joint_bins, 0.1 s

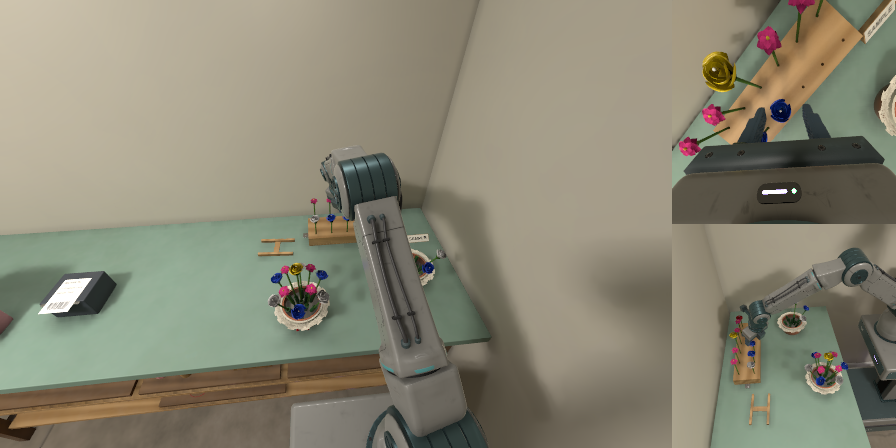R joints -12 48 -8 74 -13 47 60, 733 28 136, 25 -24 -94, -70 -71 0, 52. Torso joints 517. Base. Camera 7 142 736, 74 -7 -67, -10 -100 0

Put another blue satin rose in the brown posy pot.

127 130 128 128 128 125 129 122 128 128 128 128
